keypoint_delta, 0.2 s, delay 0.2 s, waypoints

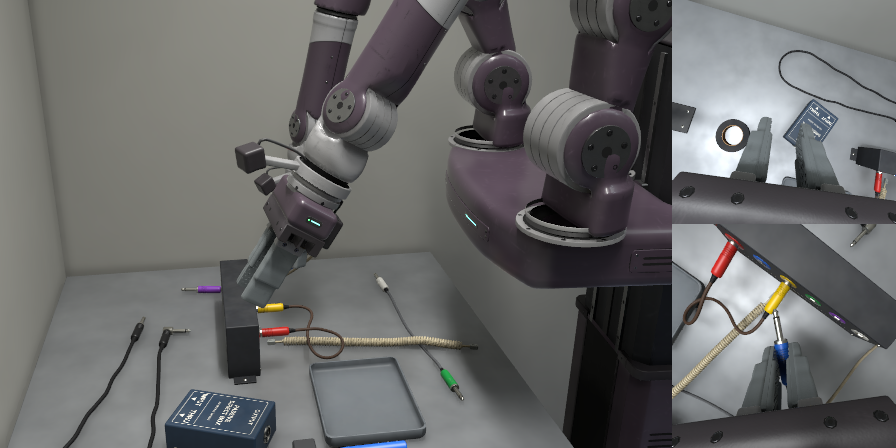R -69 523 1174, -15 98 -14, -82 -4 56, 13. L -90 379 772, -52 85 -13, -25 -1 97, 28. Base. Camera 653, 0 37 93, 100 0 0

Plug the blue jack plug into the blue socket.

R511501476470497509501499505 L500500500501499501501499501 B501500500
